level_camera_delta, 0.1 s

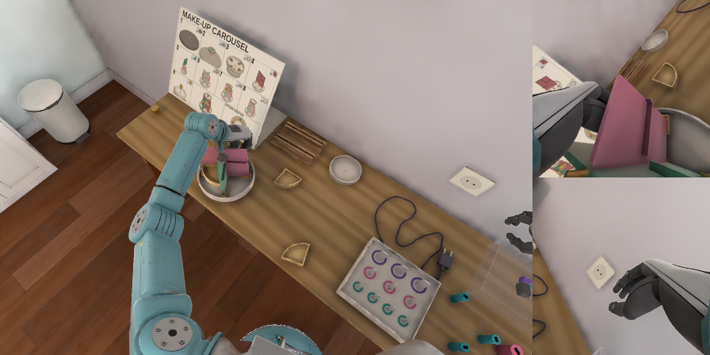R 617 712 240, 7 87 50, 12 -50 86, 18, tips 15 30 124, 24 63 126, 6 63 126. L -75 819 538, -2 100 -2, -77 -3 -64, 0, tips 15 -41 124, 24 -54 125, 6 -53 125. Base. Camera 923, 1 88 47, 100 -1 0

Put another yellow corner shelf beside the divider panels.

R500500500500500500501t500500500i500500500m500500500 L500501500500500500501t500500500i500500500m500500500 B500500500
